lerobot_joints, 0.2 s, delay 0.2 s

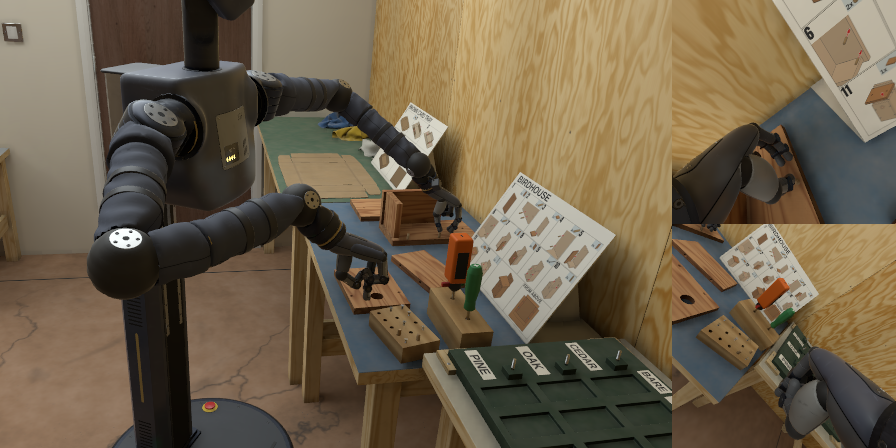R joints 57 62 -70 131 40 -60 32, 472 -172 190, 23 -8 -97, 77 63 13, 0, tips 21 44 80, 18 46 124, 6 44 74, -10 40 66, -23 38 59. L joints 72 74 -105 82 48 -35 70, 531 553 50, 1 -1 -100, -85 -52 0, 16, tips 13 -31 124, 23 -63 125, 6 -63 126, -10 -40 66, -21 -39 59. Torso joints 745. Base. Camera 679 -1088 723, -26 88 -39, 95 31 6
{"right_j1.pos": 57.2, "right_j2.pos": 61.7, "right_j3.pos": -69.7, "right_j4.pos": 131.3, "right_j5.pos": 40.4, "right_j6.pos": -59.7, "right_j7.pos": 31.8, "right_grip.pos": 0, "right_thumb_x.pos": 20.7, "right_thumb_y.pos": 44.2, "right_thumb_z.pos": 80.2, "right_index_x.pos": 17.8, "right_index_y.pos": 46.2, "right_index_z.pos": 124.0, "right_middle_x.pos": 6.4, "right_middle_y.pos": 43.7, "right_middle_z.pos": 74.1, "right_ring_x.pos": -10.1, "right_ring_y.pos": 39.8, "right_ring_z.pos": 65.9, "right_little_x.pos": -22.6, "right_little_y.pos": 38.3, "right_little_z.pos": 59.4, "left_j1.pos": 72.4, "left_j2.pos": 73.7, "left_j3.pos": -105.2, "left_j4.pos": 81.6, "left_j5.pos": 47.9, "left_j6.pos": -34.6, "left_j7.pos": 70.5, "left_grip.pos": 17, "left_thumb_x.pos": 12.9, "left_thumb_y.pos": -31.3, "left_thumb_z.pos": 123.6, "left_index_x.pos": 23.5, "left_index_y.pos": -62.7, "left_index_z.pos": 125.1, "left_middle_x.pos": 6.4, "left_middle_y.pos": -62.6, "left_middle_z.pos": 125.5, "left_ring_x.pos": -9.6, "left_ring_y.pos": -40.4, "left_ring_z.pos": 66.0, "left_little_x.pos": -21.2, "left_little_y.pos": -39.2, "left_little_z.pos": 59.3, "t1.pos": 745.5, "forward.pos": 0.0, "left.pos": 0.0, "turn_left.pos": 0.0}

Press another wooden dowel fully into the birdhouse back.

{"right_j1.pos": 57.2, "right_j2.pos": 62.2, "right_j3.pos": -69.6, "right_j4.pos": 131.7, "right_j5.pos": 40.5, "right_j6.pos": -59.5, "right_j7.pos": 31.9, "right_grip.pos": 0, "right_thumb_x.pos": 21.5, "right_thumb_y.pos": 44.3, "right_thumb_z.pos": 80.7, "right_index_x.pos": 18.2, "right_index_y.pos": 47.7, "right_index_z.pos": 124.5, "right_middle_x.pos": 6.4, "right_middle_y.pos": 43.8, "right_middle_z.pos": 74.1, "right_ring_x.pos": -10.0, "right_ring_y.pos": 39.8, "right_ring_z.pos": 65.8, "right_little_x.pos": -22.6, "right_little_y.pos": 38.3, "right_little_z.pos": 59.3, "left_j1.pos": 74.9, "left_j2.pos": 77.3, "left_j3.pos": -103.2, "left_j4.pos": 86.9, "left_j5.pos": 48.7, "left_j6.pos": -39.1, "left_j7.pos": 68.0, "left_grip.pos": 19, "left_thumb_x.pos": 18.9, "left_thumb_y.pos": -29.3, "left_thumb_z.pos": 125.5, "left_index_x.pos": 23.4, "left_index_y.pos": -62.0, "left_index_z.pos": 125.1, "left_middle_x.pos": 6.4, "left_middle_y.pos": -62.5, "left_middle_z.pos": 125.6, "left_ring_x.pos": -9.6, "left_ring_y.pos": -40.4, "left_ring_z.pos": 66.1, "left_little_x.pos": -21.0, "left_little_y.pos": -39.3, "left_little_z.pos": 59.4, "t1.pos": 744.9, "forward.pos": 0.0, "left.pos": 0.0, "turn_left.pos": 0.0}
